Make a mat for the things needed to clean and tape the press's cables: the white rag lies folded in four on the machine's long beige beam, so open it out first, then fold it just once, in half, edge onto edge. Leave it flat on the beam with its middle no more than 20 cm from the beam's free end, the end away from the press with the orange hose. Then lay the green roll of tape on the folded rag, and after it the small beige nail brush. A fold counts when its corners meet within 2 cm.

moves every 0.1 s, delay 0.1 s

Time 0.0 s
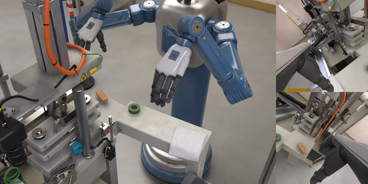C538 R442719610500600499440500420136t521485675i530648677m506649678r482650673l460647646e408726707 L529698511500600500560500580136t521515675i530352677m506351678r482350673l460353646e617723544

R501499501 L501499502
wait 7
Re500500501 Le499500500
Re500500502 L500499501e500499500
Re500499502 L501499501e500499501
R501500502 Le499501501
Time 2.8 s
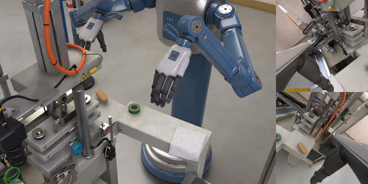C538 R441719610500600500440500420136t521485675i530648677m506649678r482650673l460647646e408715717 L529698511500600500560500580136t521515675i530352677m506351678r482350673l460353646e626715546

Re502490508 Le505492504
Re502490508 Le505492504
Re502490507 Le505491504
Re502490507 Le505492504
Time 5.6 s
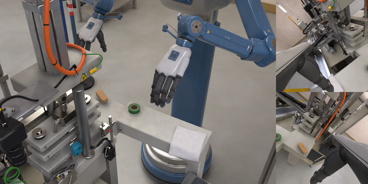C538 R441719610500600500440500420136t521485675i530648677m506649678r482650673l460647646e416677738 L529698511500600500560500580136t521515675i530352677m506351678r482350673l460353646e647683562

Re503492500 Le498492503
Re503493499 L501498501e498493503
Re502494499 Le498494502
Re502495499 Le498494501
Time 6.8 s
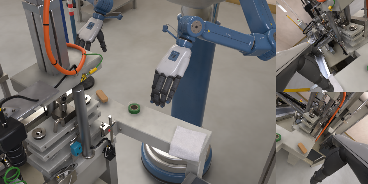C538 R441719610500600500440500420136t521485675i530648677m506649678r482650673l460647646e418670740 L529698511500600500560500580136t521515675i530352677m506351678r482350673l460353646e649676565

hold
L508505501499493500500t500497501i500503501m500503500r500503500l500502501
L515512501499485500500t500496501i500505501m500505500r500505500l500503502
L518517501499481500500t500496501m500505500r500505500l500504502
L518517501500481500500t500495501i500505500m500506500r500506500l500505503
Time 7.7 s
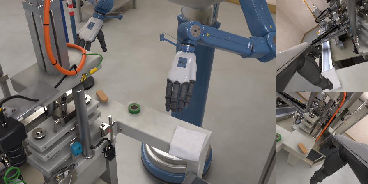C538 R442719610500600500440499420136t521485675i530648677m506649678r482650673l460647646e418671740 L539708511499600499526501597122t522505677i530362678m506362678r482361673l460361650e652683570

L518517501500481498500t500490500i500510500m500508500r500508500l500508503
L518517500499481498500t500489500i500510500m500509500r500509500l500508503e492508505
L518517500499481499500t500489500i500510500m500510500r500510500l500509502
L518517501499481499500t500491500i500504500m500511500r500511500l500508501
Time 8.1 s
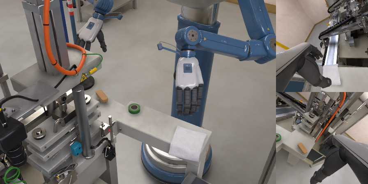C538 R441719610500600500440500420136t521485675i530648677m506649678r482650673l460647646e418670740 L546715510500600499499501600100t522494677i530374678m506371678r482371673l461371654e651687574

L518518501500481499500t500491500i500504500m500511500r500511500
L517516500500481498500t500497500i500506500m500505500r500505500l500504500
L518517500500481498500t500496500i500509500m500505500r500505500l500504500
L517517501499481499500t500496500i500511500m500506500r500506500l500506500
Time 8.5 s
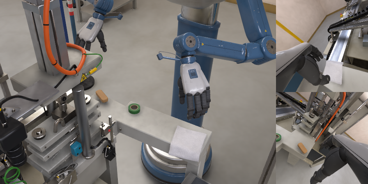C538 R442719610500600500440499420136t521485675i530648677m506649678r482650673l460647646e418670740 L554723510500600499471501596079t522483677i530381678m506384678r482383673l461380655e649692577

L517518501499481499500t500493500i500511500m500509500r500509500l500507500
L517518501499481499500t500491500i500505500m500510500r500505500l500509500
L516518500499481498500t500490500i500505500m500511500r500506500l500510500e486506503
L513518500500482499500t500490500i500506500m500505500r500506500l500510500e492494492
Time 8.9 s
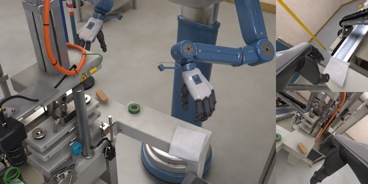C538 R441719610500600500440499420136t521485675i530648677m506649678r482650673l460647646e418670740 L561731509501600498446502584062t522477677i530394678m506393678r482391673l461389655e646697581

L508515500500484499500t499490500i500509500m500505500r500509500l500504500e503470471
L511513499500486499500t499496500i500506500m500505500r500505500l500504500e510457462
L513511498500488499500t500496500i500506500r500505500l500505500e506464471
L512515500501486500500t500496500i500504500m500505500r500505500e498474479
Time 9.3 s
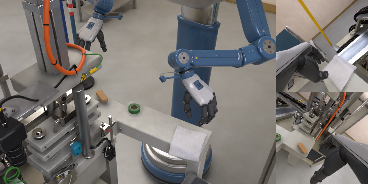C538 R441719610500600500440499420136t521485675i530648677m506649678r482650673l460647646e418670740 L564738509502600497428504569043t521465677i530402678m506401678r482399673l461397655e647688573

L509518501501484500500t500495499i500503499m500501500r500505500e490479482
L508520500500484500500t500499500i500501500r500501500e486488488
L505521500500487500500t500498500i500501500m500501500r500501500e484500496
L503522501501492500500t501493498i500504499m500503499e485507501
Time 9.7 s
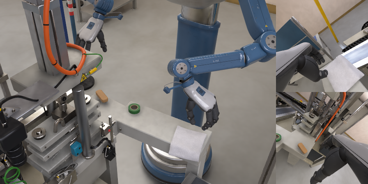C538 R442718610500600500440499420136t521485675i530648677m506649678r482650673l460647646e418670740 L569746509503600498415504552035t521461676i530406678m506404678r482404673l461402655e647679567

L503523501t500499500i500501500m500502500e489508503
L503515501500499500500i500499500
L502506501
hold
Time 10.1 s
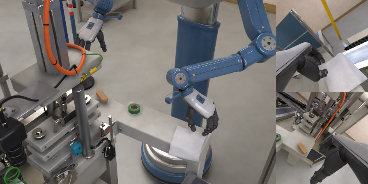C538 R441719610500600500440499420136t521485675i530648677m506649678r482650673l460647646e418670740 L570755508503600499411503545031t522459676i530407678m506406678r482405673l461402655e644682568

Lt500501500
hold
hold
L500498502
L501498503
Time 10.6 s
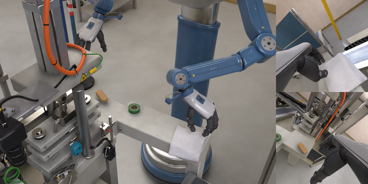C538 R441719610500600500440499420136t521485675i530648677m506649678r482650673l460647646e418670740 L570755508503600499411503545034t521461677i530406678m506406678r482405673l461402655e644682568

L501498503
hold
hold
L497507504500498500500
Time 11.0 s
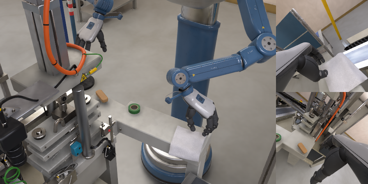C538 R442719610500600500440499420136t521485675i530648677m506649678r482650673l460647646e418670740 L570755509503600498411503545034t521461677i530406678m506406678r482405673l461402655e645682568

L494514506500497500500
L495513505
L499506502
L500503502
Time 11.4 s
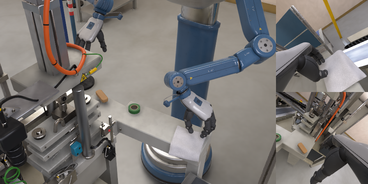C538 R441719610500600500440499420136t521485675i530648677m506649678r482650673l460647646e418670740 L568760510503600499410503543034t521461677i530406678m506406678r482405673l461402655e642685569

L501503502
L501501501500499500500
hold
hold
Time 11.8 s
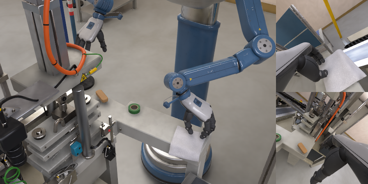C538 R442719610500600500440499420136t521485675i530648677m506649678r482650673l460647646e418670740 L568761510503600499409503542034t521461677i530406678m506406678r482405673l461402655e641685570

hold
L501500501
hold
L501500502
hold
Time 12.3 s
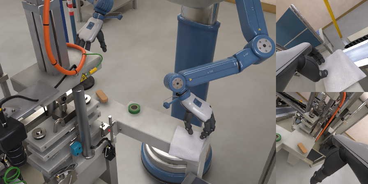C538 R441719610500600500440500420136t521485675i530648677m506649678r482650673l460647646e418670740 L568762510503600499409503542034t521461677i530406678m506406678r482405673l461402655e641685570

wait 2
L501500501
hold
L501500501
hold
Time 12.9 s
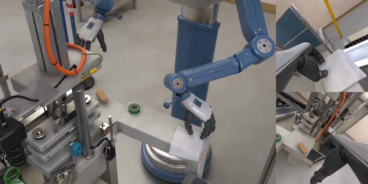C538 R441719610500600500440499420136t521485675i530648677m506649678r482650673l460647646e418670740 L568762510503600499409503542034t521461677i530406678m506406678r482405673l461402655e641685570

hold
Li500499500r500503500l500503500
Lt500494499i500502500m500502500r500506500l500506500
Lt501488497i500505499m500503499
Lt501484496i500508498m500504498
Lt502482495i500510497m500505498r500502500l501502500
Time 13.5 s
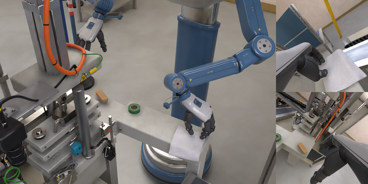C538 R441719610500600500440499420136t521485675i530648677m506649678r482650673l460647646e418670740 L568762510503600499409503542027t522456676i530408678m506408678r482410673l460407655e641686570

Li500507498m500504499
Lt500494499m500503500r500502500l500502500
Lt498517505i500493503m500498502r500498500l500497500
Lt498513505i500493503r500499500l500499500
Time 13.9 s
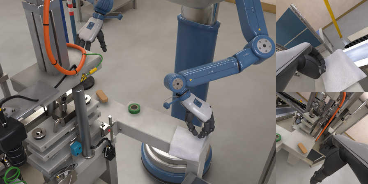C538 R441719610500600500440499420136t521485675i530648677m506649678r482650673l460647646e418670740 L568762510503600499409503542002t523439671i530417675m506413676r482412673l461409655e641686570

Lt499513504i500494502m500498501
Lt500502501i500502500m500503500r500503500l500503500
Lt500497500i500502500m500501500r500505500l500505500
Lt501489497i500505499m500502499
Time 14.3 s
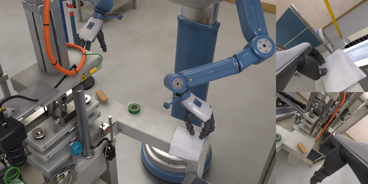C538 R441719610500600500440499420136t521485675i530648677m506649678r482650673l460647646e418670740 L568762510503600499409503542021t521454676i530411678m506411678r482411673l461408655e641686570

Lt501483495i500508498m500503499r500503500l500503500
Lt501487496i500506498
Lt500495498i500503499
Lt499515504i500495502m500499501r500497500l500497500
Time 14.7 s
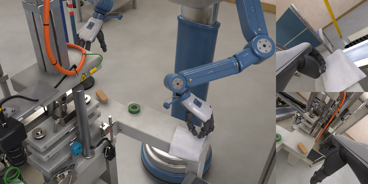C538 R441719610500600500440499420136t521485675i530648677m506649678r482650673l460647646e418670740 L568762510503600499409503542000t523439672i530419676m506415677r482416673l461413655e641686570

hold
Lt499512504
L500497502
L499495502
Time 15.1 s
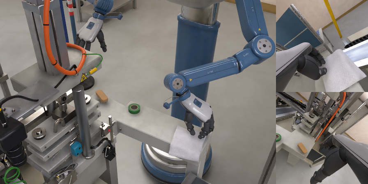C538 R441719610500600500440499420136t521485675i530648677m506649678r482650673l460647646e418670740 L568762510503600499409503542017t521452676i530414678m506414677r482413673l461410655e641686570

L498494502t500504500i500496500m500496500r500496500l500496500
L498496502t500505500i500495500m500495500
L498498502t500503500i500498500m500498500r500498500l500498500
L499498502t500504500i500496500m500496500r500496500l500497500
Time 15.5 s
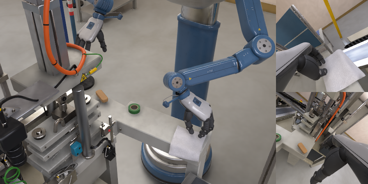C538 R441719610500600500440499420136t521485675i530648677m506649678r482650673l460647646e418670740 L567760510503600499409503542024t521456677i530411678m506411677r482410673l461407655e640685570

L499498502t500505500i500495500m500495500r500495500l500495500
Lr500495500
L501500501
L501501501
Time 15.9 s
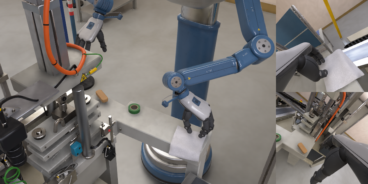C538 R441719610500600500440499420136t521485675i530648677m506649678r482650673l460647646e418670740 L566760511503600499409503542034t521461677i530406678m506406678r482405673l461402655e640685570

L501502501
hold
L501501501
L500502501
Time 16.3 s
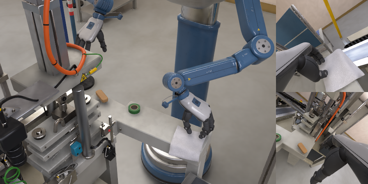C538 R441719610500600500440499420136t521485675i530648677m506649678r482650673l460647646e418670740 L567761511503600499409503542035t521462677i530405678m506405678r482404673l461402655e640686570

hold
hold
L501499502
Lt501501500
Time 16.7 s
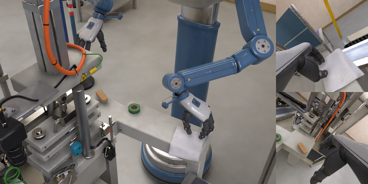C538 R441719610500600500440499420136t521485675i530648677m506649678r482650673l460647646e418670740 L566762511503600499409503542035t521462677i530405678m506405678r482404673l461402655e639686570

hold
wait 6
L500499501499500499500r500501500l500501500
Lt500497500i500501500r500503500l500503500
L500500501499500499500t501487497i500506498m500503499r500505500l500505500
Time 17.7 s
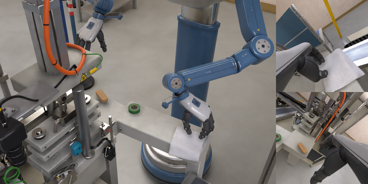C538 R441719610500600500440499420136t521485675i530648677m506649678r482650673l460647646e418670740 L566762511504600499409504542036t521462676i530405678m506405678r482404673l461402655e639686570

Lt502478494i500511497m500505498
L501500502500500499500t502476493i500512497m500507498r500503500l500503500
Lt501486496r500502500
Lt500496499i500503500m500503500r500503500l500503500
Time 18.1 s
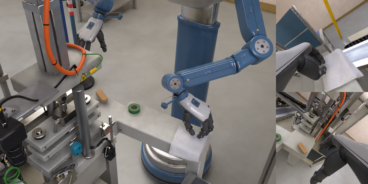C538 R441719610500600500440499420136t521485675i530648677m506649678r482650673l460647646e418670740 L566762511505600498409505542008t523442671i530415675m506410676r482409673l461407655e639686570

Lt498522507i500491504m500497503r500498500l500497500
Li500490503m500496502
hold
L500499501t499507501
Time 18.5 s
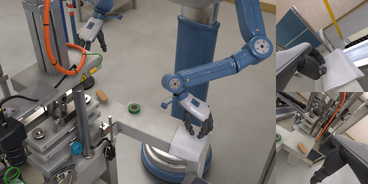C538 R441719610500600500440499420136t521485675i530648677m506649678r482650673l460647646e418670740 L567762511505600498409506542021t522453675i530411678m506410678r482409673l460406656e639686570

Lt500504500
Lt500504500
Lt500506500i500498500m500498500r500498500l501498500
L501499501500500501500t500506501l501499500
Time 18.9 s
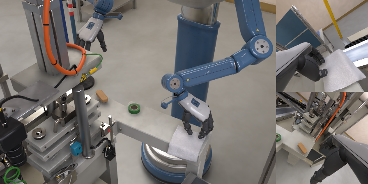C538 R441719610500600500440499420136t521485675i530648677m506649678r482650673l460647646e418670740 L566762511505600498409505542028t521458676i530408678m506409677r482408673l460404656e638686570

Lt500508501i500497500m500496500r500496500l500497500
L501499500500500501500
hold
hold
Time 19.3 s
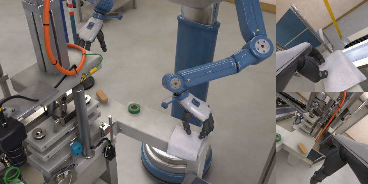C538 R441719610500600500440499420136t521485675i530648677m506649678r482650673l460647646e418670740 L566762510504600498409504542038t521464677i530406678m506405677r482404673l461402655e639686570

Lt500501500r500501500l500501500
Lt500498500r500503500l500502500
Lt500495499i500501500r500505500l500505500
hold
L501500502
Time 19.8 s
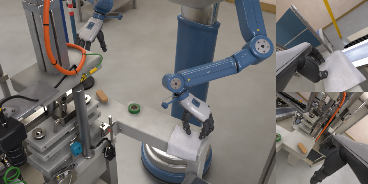C538 R441719610500600500440499420136t521485675i530648677m506649678r482650673l460647646e418670740 L566762510504600498409504542038t521464676i530405678m506404677r482407673l461403656e639686570

hold
hold
hold
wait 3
L501496501e497496496
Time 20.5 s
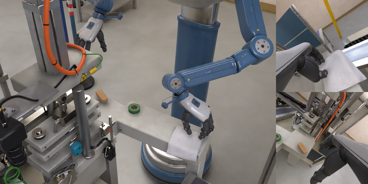C538 R441719610500600500440499420136t521485675i530648677m506649678r482650673l460647646e418670740 L566762511504600498409504542034t521461676i530406678m506404677r482409673l461406656e639686570

L500494501
L499494501501501500500
L497497501502502500500t500499500
L496498501502502499500
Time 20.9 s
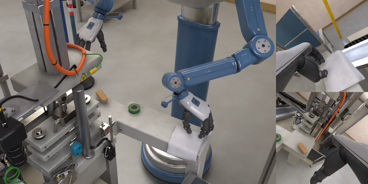C538 R442719610500600500440499420136t521485675i530648677m506649678r482650673l460647646e418670740 L566761511504600499410504543034t521461676i530406678m506404677r482409673l461406656e639685569

L496499502502502499500t500501501m500502500r500496500l500496500
L497500502t500499500i500501500m500501500
L499502502501501500500t500501500i500500501r500497500
L500503502t500501500
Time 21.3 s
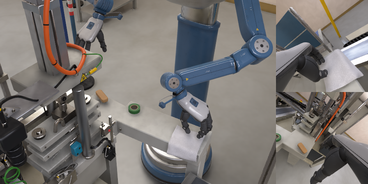C538 R441719610500600500440499420136t521485675i530648677m506649678r482650673l460647646e418670740 L564761511505600501411504545033t521460676i530406678m506406677r482405673l461403656e638685569

L501503501
L501502501
Li500500499
hold
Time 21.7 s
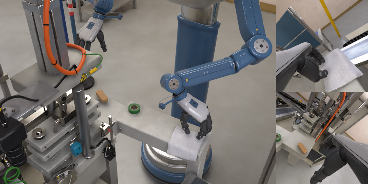C538 R441719610500600500440499420136t521485675i530648677m506649678r482650673l460647646e418670740 L564762511505600502411503546034t521461676i530406679m506405677r482405673l461402655e637685569

Lt501500501
Li500502500m500501500r500502500l500503500
Lt500501500i500499500m500499500r500503500
Lt501497499i500502500m500501500r500505500l500505500
L501501502499500499500t501493499i500503500m500502500r500505500
Lt501490498i500505499m500503499r500503500
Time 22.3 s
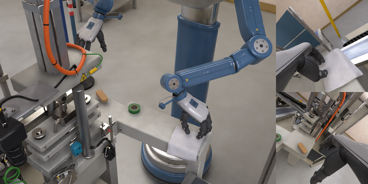C538 R441719610500600500440499420136t521485675i530648677m506649678r482650673l460647646e418670740 L564762511505600502411503546033t521460676i530406678m506405677r482408673l460406656e637685569

hold
Lt500495499i500503499m500502500r500501500l501502500
hold
Li500502500
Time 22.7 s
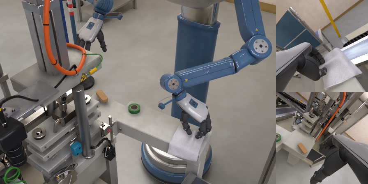C538 R441719610500600500440499420136t521485675i530648677m506649678r482650673l460647646e418670740 L564763511505600501411504546020t522451674i530411677m506408677r482411673l461408656e637685569

Lt500498500i500502500m500502500r500502500l500501500
Li500502500l500502500
Lt500498500i500502500m500502500r500502500
Lt500498500i500502500m500502500r500502500l500502500
Li500502500
L501499501t500498500i500502500m500502500r500502500l500502500
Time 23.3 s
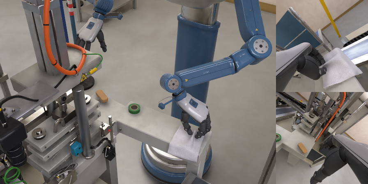C538 R441719610500600500440499420136t521485675i530648677m506649678r482650673l460647646e418670740 L564763511505600501411504546013t522448674i530414677m506412677r482415673l461412655e637685569

L501498501t500498500i500502500m500502500r500502500
L501497501t500498500i500502500l500502500
Lt500498500i500502500m500502500r500502500
Lt500497500i500503500m500502500r500502500l500502500
Lt500497499i500503499m500502500
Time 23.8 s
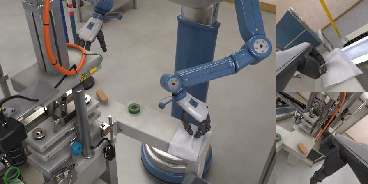C538 R441719610500600500440500420136t521485675i530648677m506649678r482650673l460647646e418670740 L564762511505600501411504546008t522446675i530417677m506415677r482417673l461414655e637685569

Lt500498500m500502500r500502500l500502500
Lt500501500i500501500r500502500l500502500
Lt499503501i500499501
Lt499503501
Lt500503501r500501500l500501500
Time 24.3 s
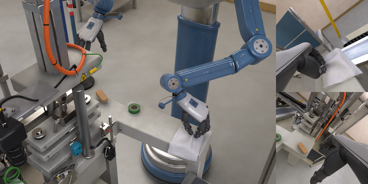C538 R441719610500600500440499420136t521485675i530648677m506649678r482650673l460647646e418670740 L564762511505600501411504546007t522446675i530418677m506417677r482420673l461417655e637685569

hold
hold
L501498501
L501497501t500501500i500499500
L501496501
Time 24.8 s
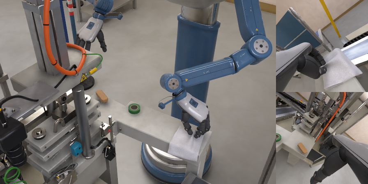C538 R441719610500600500440499420136t521485675i530648677m506649678r482650673l460647646e418670740 L564762511505600501411504546010t522448676i530418678m506417677r482421673l461418655e637685569

L500496501t500501501m500500501
hold
Lt500503501i500498501m500498501r500493500l500493500
hold
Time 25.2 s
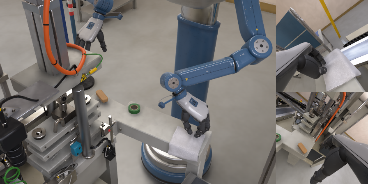C538 R441719610500600500440499420136t521485675i530648677m506649678r482650673l460647646e418670740 L564761511505600501411504546011t522450677i530417678m506417678r482421673l461418655e637685569

hold
hold
L502499501499500500500t500499500i500501500m500501500r500501500l500501500
L502498501499500501500t500500499i500500499m500500499r499500500l500500499
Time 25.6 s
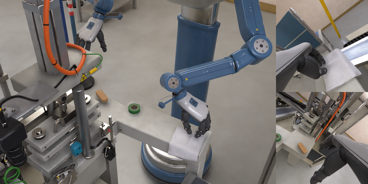C538 R441719610500600500440499420136t521485675i530648677m506649678r482650673l460647646e418670740 L564761511505600501411504546016t522452677i530415679m506415678r482414673l461411655e637685569

L502498502499500502500t500504500i500496500m500496500r500496500l500496500
Lt500508500i500492500m500492500r500492500l500492500
L501499501499500501500t500508500i500492500m500492500r500492500l500492500
Lr500495500
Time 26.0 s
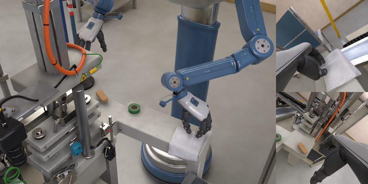C538 R442719610500600500440499420136t521485675i530648677m506649678r482650673l460647646e418670740 L564761511504600500411503546026t521457677i530410678m506410678r482409673l461406655e639685569

L501500501
L501501501t500501500
hold
L501501502t500499500i500501500m500502500r500502500l500502500
